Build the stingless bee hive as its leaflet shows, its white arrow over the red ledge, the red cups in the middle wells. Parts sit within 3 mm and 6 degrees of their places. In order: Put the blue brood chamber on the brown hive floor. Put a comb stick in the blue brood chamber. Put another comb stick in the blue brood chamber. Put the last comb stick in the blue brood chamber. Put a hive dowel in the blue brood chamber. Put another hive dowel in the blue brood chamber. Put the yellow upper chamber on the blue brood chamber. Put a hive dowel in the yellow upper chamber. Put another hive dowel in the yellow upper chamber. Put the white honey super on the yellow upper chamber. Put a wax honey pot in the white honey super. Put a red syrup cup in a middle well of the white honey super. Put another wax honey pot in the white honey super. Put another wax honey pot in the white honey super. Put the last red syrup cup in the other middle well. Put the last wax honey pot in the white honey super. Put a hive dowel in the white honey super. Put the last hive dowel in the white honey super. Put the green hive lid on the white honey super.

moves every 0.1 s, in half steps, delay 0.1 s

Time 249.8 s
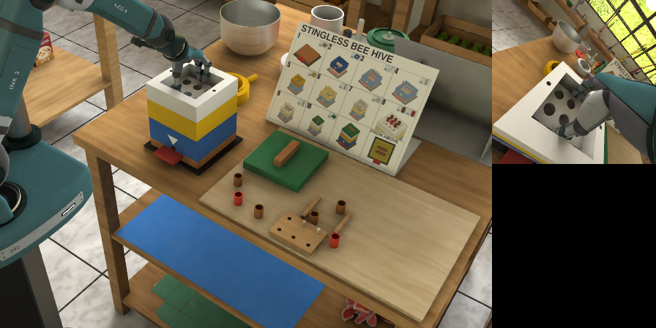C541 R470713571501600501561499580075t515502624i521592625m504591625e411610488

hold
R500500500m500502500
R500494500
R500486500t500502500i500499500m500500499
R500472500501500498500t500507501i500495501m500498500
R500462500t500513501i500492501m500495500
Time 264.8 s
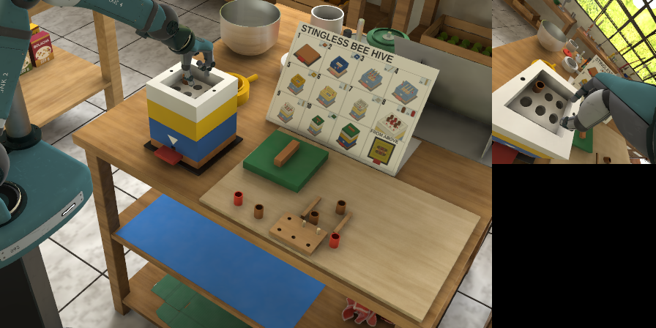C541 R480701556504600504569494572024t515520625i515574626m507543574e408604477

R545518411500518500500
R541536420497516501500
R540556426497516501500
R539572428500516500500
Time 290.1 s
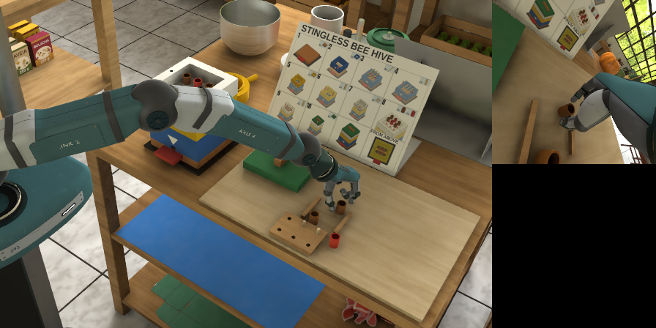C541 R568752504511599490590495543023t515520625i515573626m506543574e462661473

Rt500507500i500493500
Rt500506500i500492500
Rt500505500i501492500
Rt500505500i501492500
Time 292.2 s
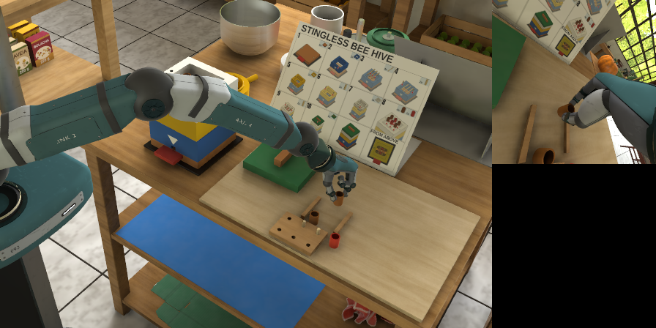C541 R563744507511599490589494545009t515529625i515562626m507545563e458649474

R425448550499490502500
R421448553499488502500
R418448554499488502500
R418446554499488502500
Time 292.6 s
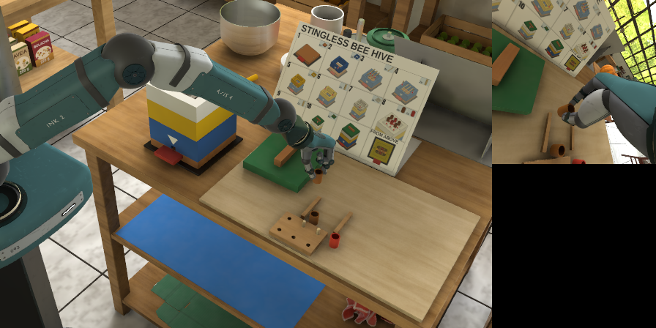C541 R548733517512599490585495552009t515529625i515562626m507545563e448633477

R416446555499488502500
R418446556500486500500
R418448556500486500500
R418448556499486502500
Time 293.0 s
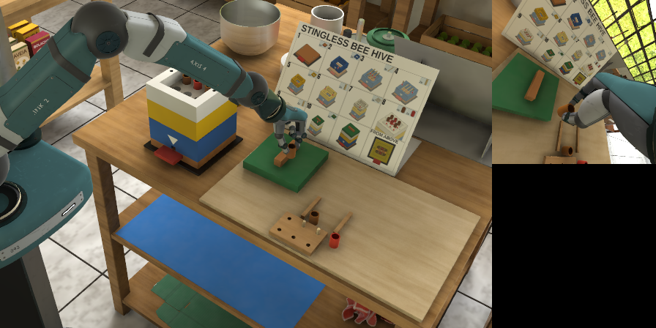C541 R531722527513599492580494560009t515529625i515562626m507545563e436621479

R418448556499486502500
R418446556499484502500
R418446556499484502500
R418448556499484502500
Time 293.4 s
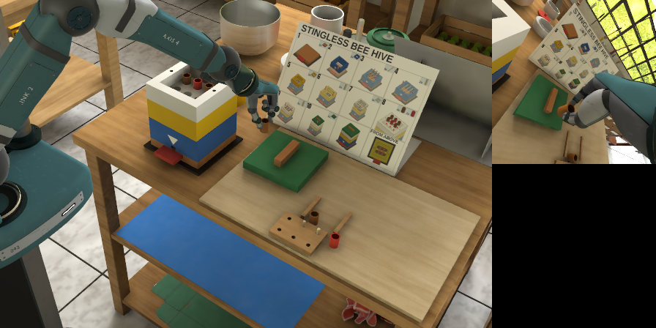C541 R515711538514599493573495568009t515529625i515562626m507545563e425612479

R418448556499484502500
R417448557500484500500
R415454557500482500500
R412464557499482502500
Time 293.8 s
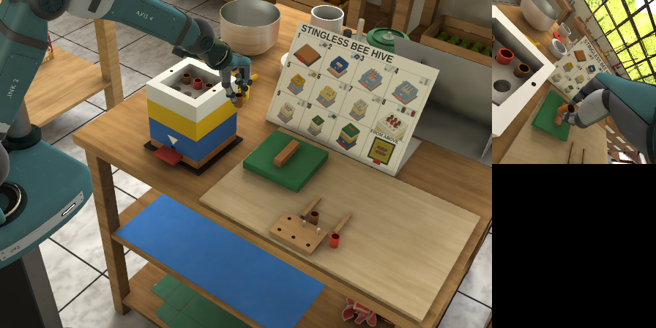C541 R498701549515599495564494576009t515529625i515562626m507545563e414606478

R411478559499482502500
R409490560502480501500
R409498560500480500500
R412500557499482502500
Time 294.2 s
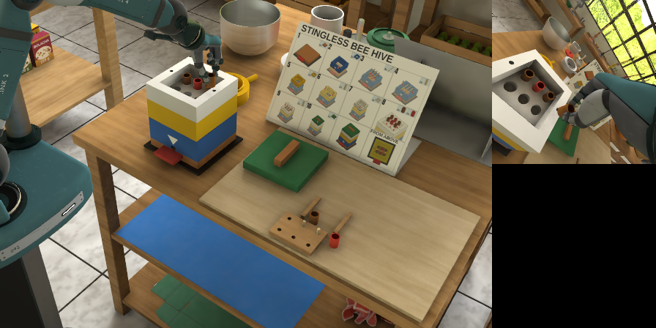C541 R480697560515599497553495584009t515529625i515562626m507545563e407604479

R422502551499484502500
R434504544500486500500
R448510535500488500500
R461524526500492500500
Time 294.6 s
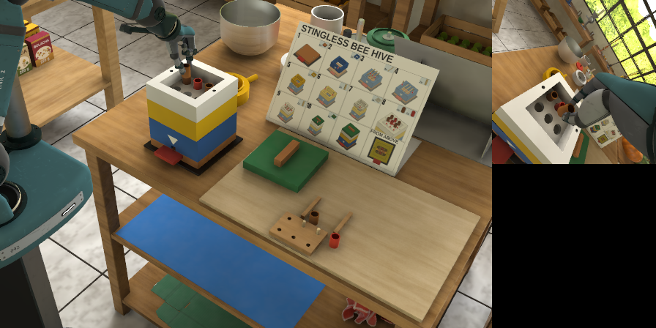C541 R466697570515599498543495590009t515529625i515562626m507545563e403604481

R475536515502496501500
R488546507
R495544502
R497534501
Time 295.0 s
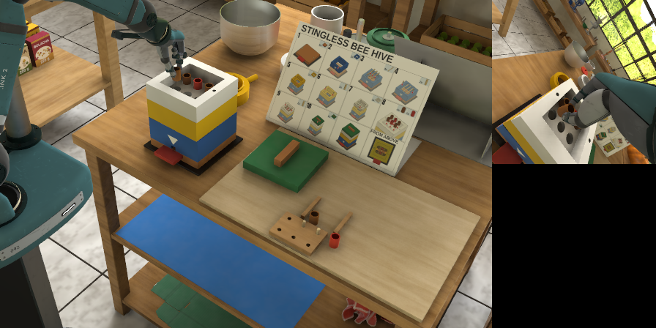C541 R462705572515599499541495591009t515529625i515562626m507545563e405606485

R497520501
hold
hold
R500500500
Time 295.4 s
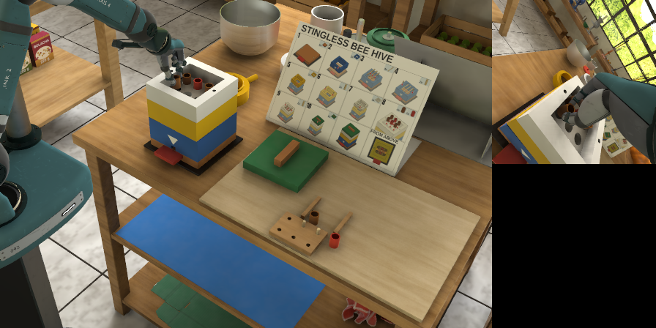C541 R461709573515599499541495591009t515529625i515562626m507545563e405606486

hold
R501500498498498499500
R500502496
R500504496
R501508498
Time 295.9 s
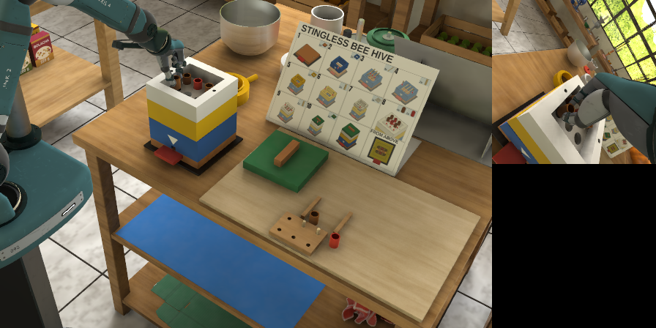C541 R461709572515599498540495592009t515529625i515562626m507545563e405606486

R500510500
R500510500
R500508500
R500508500
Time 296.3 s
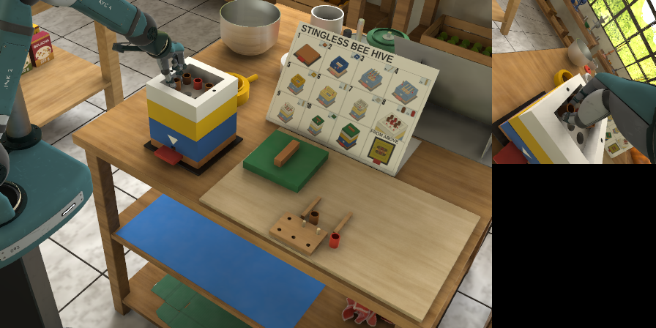C541 R461711572515599498540495592009t515529625i515562626m507545563e406607487

R500508500
hold
hold
hold
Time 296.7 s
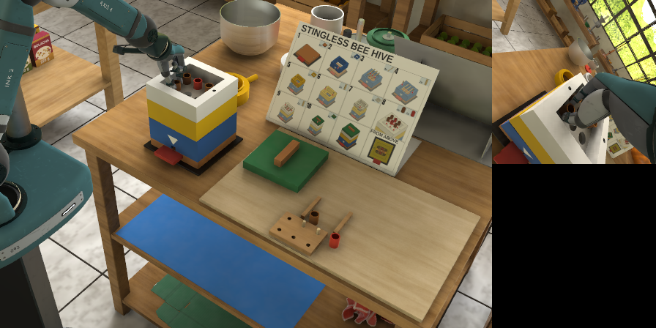C541 R462712572515599498540495592009t515529625i515562626m507545563e406607487

Rt500504499i501495499
Rt499500500i500499500
Rt500498500i500502500
Rt500496500i499504500
Rt500495500i499508499m500500502
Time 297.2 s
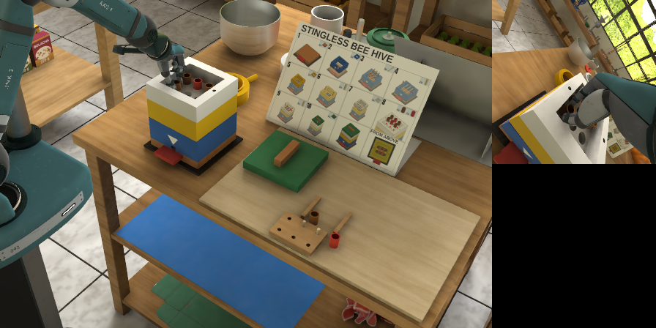C541 R462712572515599498540495592012t515527625i515563626m507545563e406607487

Ri500506499m500497504
Rt500501500i500503499m500500505
Ri501500500m500499507
Ri500499500m499500506
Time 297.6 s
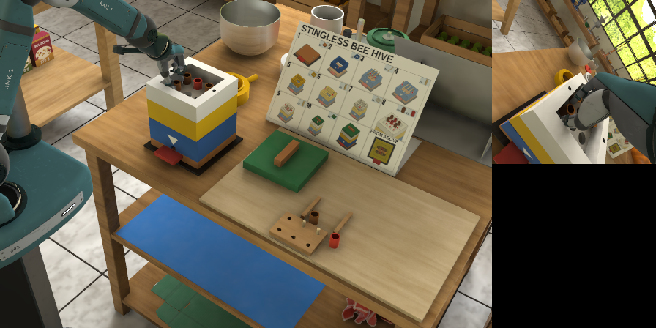C541 R462712572515599498540495592017t515524625i515569625m507544567e406607487

R499500497m499500502
Ri500499500m500500502
R499498497m500500502
R499496497m500500502
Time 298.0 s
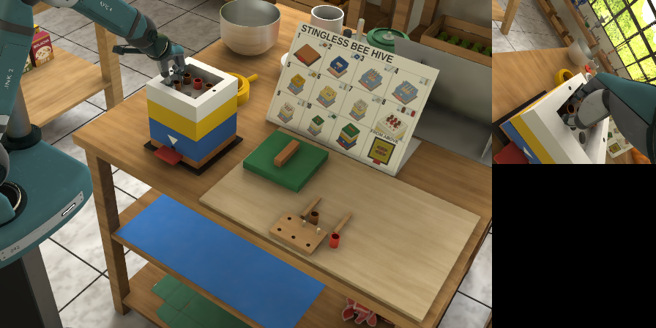C541 R461712572515599498540495592015t515526625i515569626m506543571e406607487

R499492497m500500502
R498484499
R500474500
R501466498t500494500i500506500
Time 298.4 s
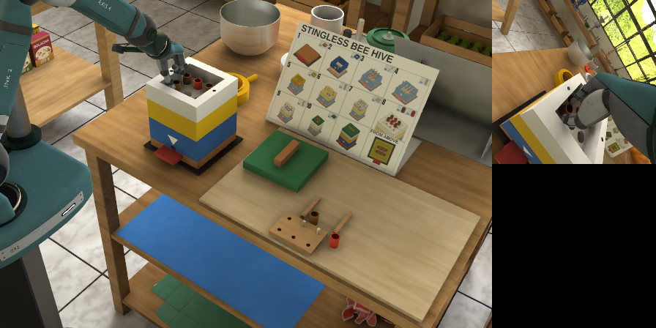C541 R461710572515599498540495592015t515526625i515568626m506543574e405606485

R504460495
R512462488500504500500
R524470478500506500500
R539482461500510500500
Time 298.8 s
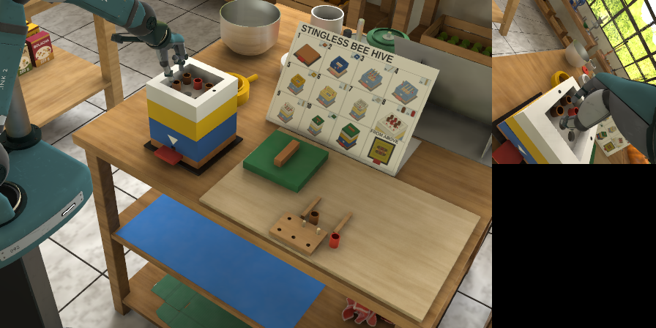C541 R463702570515599498541495591023t515520625i515574626m506543574e404604482

R555492447500514500500
R568498433500520500500
R576500426500522500500
R582506422500522500500
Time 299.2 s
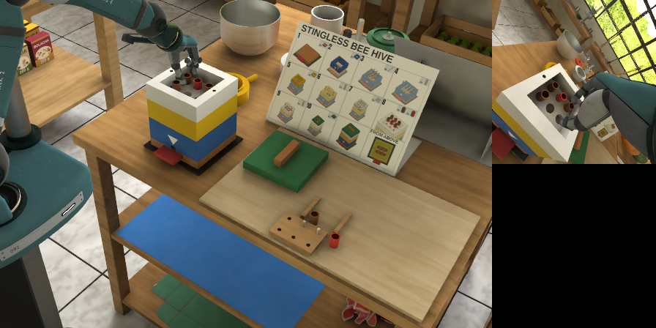C541 R474701559515599497551495586024t515520625i515574626m506543574e406603477

R582514422500522500500
R582526422500522500500
R580534423500520500500
R580540423501520498500
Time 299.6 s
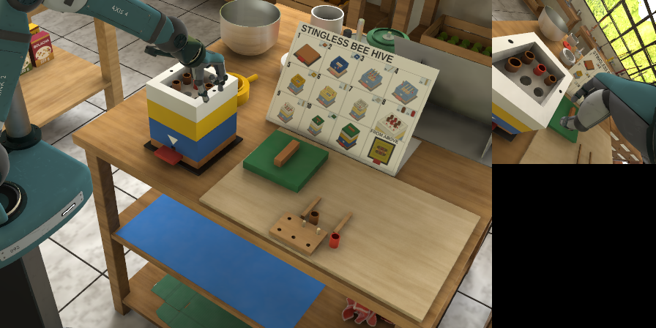C541 R490705544514599495564495576024t515520625i515574626m506543574e412605475

R578542422501520498500
R577542424500520500500
R577542424500520500500
R577542424500520500500
